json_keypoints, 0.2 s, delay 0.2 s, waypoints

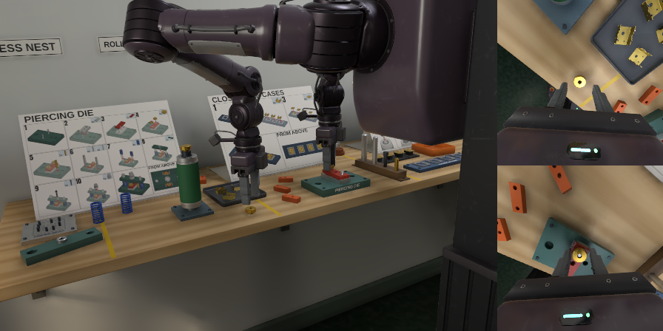R 459 -70 62, 0 0 -100, 58 -81 0, 36. L 386 231 48, 0 0 -100, 64 -76 0, 48. Base. Camera -466 633 399, 87 -41 -28, -44 -90 -5
{"right": {"points": [458.3, -69.8, 181.7, 442.2, -47.1, 61.6, 475.0, -93.1, 61.8]}, "left": {"points": [385.4, 231.2, 167.9, 407.8, 204.6, 48.0, 363.7, 256.9, 47.7]}, "base": [0.0, 0.0, 0.000]}

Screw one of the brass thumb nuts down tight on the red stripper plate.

{"right": {"points": [458.1, -69.4, 181.6, 429.8, -69.9, 61.6, 486.3, -69.1, 61.5]}, "left": {"points": [384.9, 231.3, 168.0, 407.5, 204.7, 48.2, 363.7, 257.3, 47.8]}, "base": [-0.2, 0.1, 0.000]}
